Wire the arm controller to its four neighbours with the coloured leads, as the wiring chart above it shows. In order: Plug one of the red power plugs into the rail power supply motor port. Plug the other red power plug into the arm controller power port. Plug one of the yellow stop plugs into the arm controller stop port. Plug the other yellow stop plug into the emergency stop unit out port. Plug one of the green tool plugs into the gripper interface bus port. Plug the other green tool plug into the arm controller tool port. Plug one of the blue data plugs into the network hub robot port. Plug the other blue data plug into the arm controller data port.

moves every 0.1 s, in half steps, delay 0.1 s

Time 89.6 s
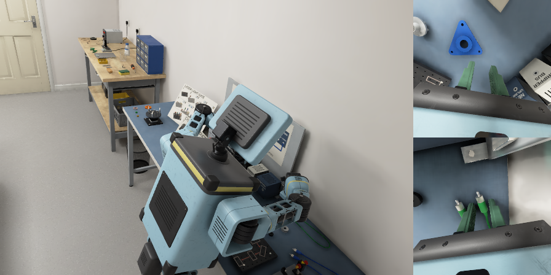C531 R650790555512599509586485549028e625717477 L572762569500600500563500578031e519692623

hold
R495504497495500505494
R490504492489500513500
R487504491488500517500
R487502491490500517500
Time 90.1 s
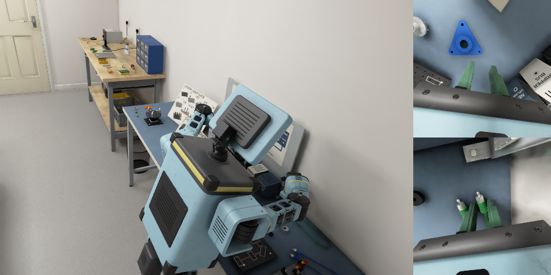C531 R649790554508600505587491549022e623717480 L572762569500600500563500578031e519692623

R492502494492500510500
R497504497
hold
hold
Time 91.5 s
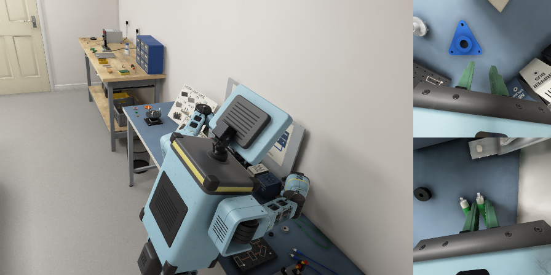C531 R648791553500600500587500549014e620718483 L572762569500600500563500578031e519692623

R500500500
hold
R500492500 L508498498
R501456496e519468485 L554490485500506500500
R505420488e534446469 L600482470500510500500
R514414466e543444450 L605486464500512500500
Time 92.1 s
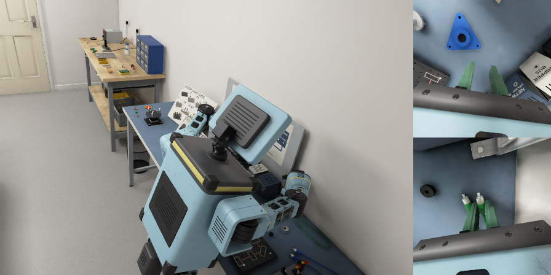C531 R648784553500600500587500549014e622716482 L579761567500600500565500576031e523692622

R521426443 L589496470500510500500
R529430431 L585502475502508500500
R529436425 L588506472502510500500
R531436423 L598506470500510500500
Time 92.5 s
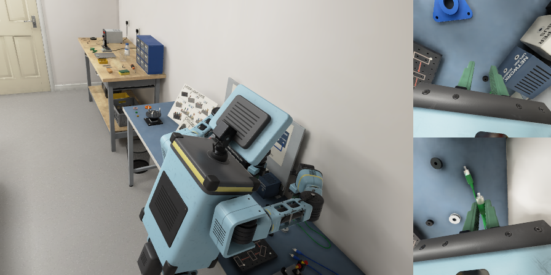C531 R653768541500600500587500550014e631705469 L599760561500600500570500571031e541691613

R531436423e526460422 L600508470500510500500
R531436423e521460425 L596508471500510498500
R530436421e517466426 L590510472500510498500
R531436423e510468430 L588516472501510498500
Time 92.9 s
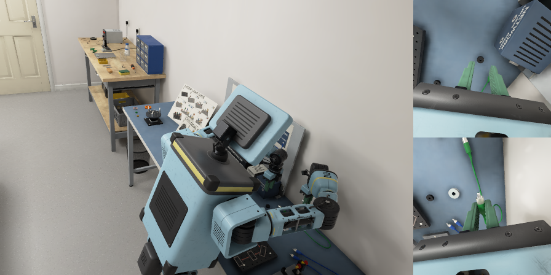C531 R660754524500600500587500550014e638697451 L620762554499600499575501566031e557693601

R533434422 L590524474501510498500
R531436423 L587546475500510498500
R528444427 L577564477500508500500
R518464456 L546544487
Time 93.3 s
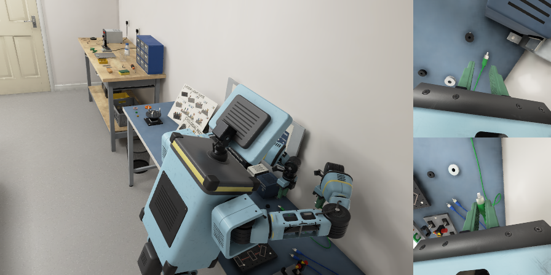C531 R666741507500600500587500550014e639691436 L639769548499600499580501560031e570700585

R507486486 L517516496501502498500
hold
hold
hold
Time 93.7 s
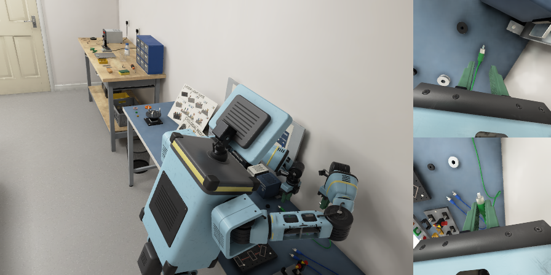C531 R668737504500600500587500550014e639689432 L643773547500600500581500559031e573704577

hold
hold
R498500500 L502500501
hold
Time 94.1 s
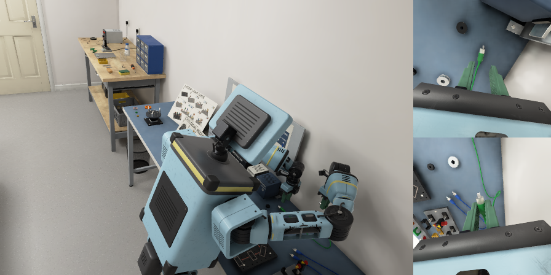C531 R668737504500600500587500550014e639689432 L643773547500600500581500559031e573704578

hold
hold
L497538497
L495572495500502500500
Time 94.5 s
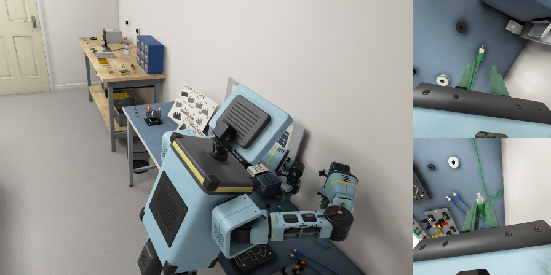C531 R668737504500600500587500550014e639689432 L643773547500600500581500559031e574704577

L493574496
L498548499
L500540498
L500536498
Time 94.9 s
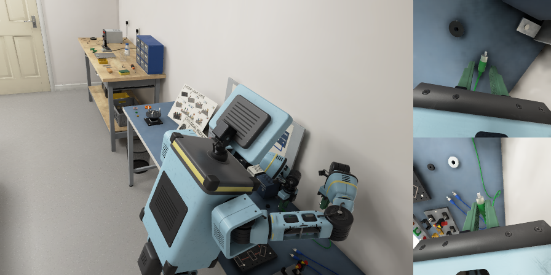C531 R668737504500600500587500550014e639689432 L642787547500600500581500559031e574711575

L500522500
hold
hold
hold
L500504502502500500469
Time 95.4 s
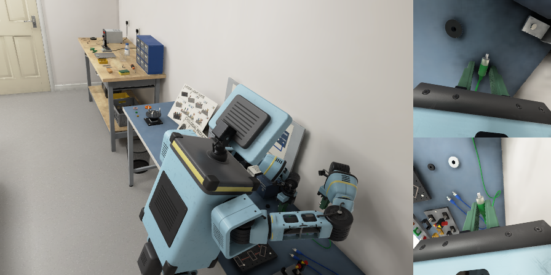C531 R668737503500600500587500550014e639689432 L642791546500600499581500559031e574714574

L500500502
L503500503
hold
hold
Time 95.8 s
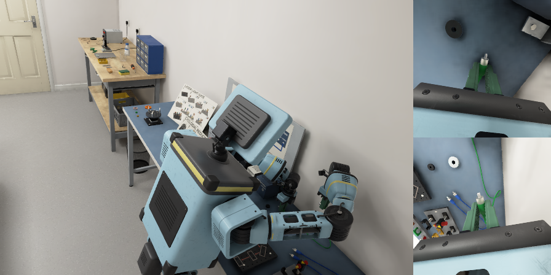C531 R668738504500600500587500550014e639689432 L642791546500600500581500559014e574714574

L500458500
R501498498500504500500 L502416500500502500500
R503490487500518500500 L501392496498516500500
R506484474500534500500 L498398490499534502500
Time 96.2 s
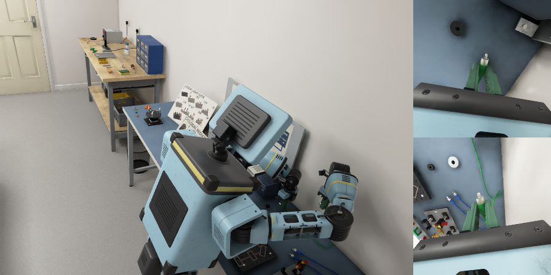C531 R668737503500600500587500549014e639689432 L643782546501600500581499558014e574709577

R509474461502552500500e495480464 L501398485500556502500
R512466450500566500500 L501400479500572502500
R513464443500574502500 L501402477499580502500
R512464441500578502500 L501400477499584502500
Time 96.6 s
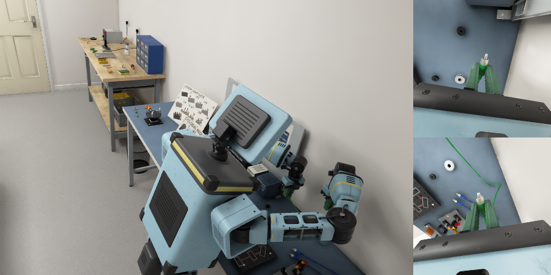C531 R670732496501600500599499515014e639686425 L642760543500600500597500523014e573697578

R513462443500578500500 L501402479500582502500
R513462443500578500500e488478460 L499402480500582502500
R512462441500578500500 L499400478500584502500
R512460441500578500500 L499400478500584502500
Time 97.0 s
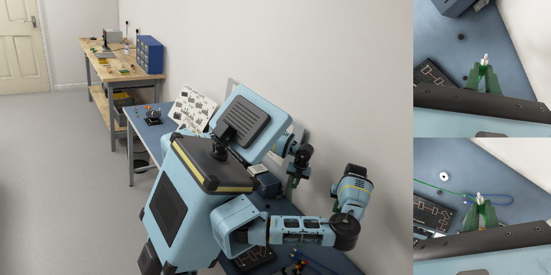C531 R673724483500600500591500458014e637683416 L642738539500600500593499462014e574687574

R515462443500578500500 L501400477500584502500
R508466449500572500500 L496408483500578502500
R477480483500546500500 L467444510500550502500
R445496520e493488487 L435486538
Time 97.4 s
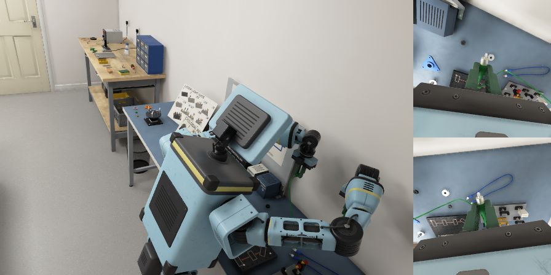C531 R675716471500600500554500416014e634680408 L642717534500600500554500416014e574678568

R429502540498502500500 L419504557e451494603
R426502541 L418506559e443494596
R429500538 L418502553
R430508534 L418508551
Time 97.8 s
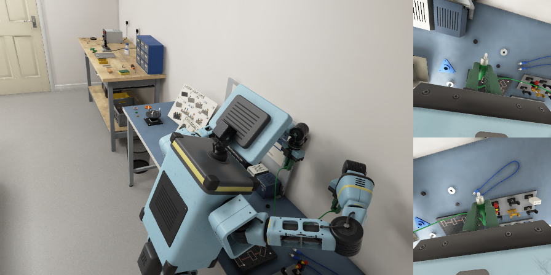C531 R662715477501600500547499412014e633677407 L627715544501600500547500412014e564675586

R428504536 L418506553499500502500
R429504538500500502500 L419506555
R427504538 L417506555
R427504538 L418506553
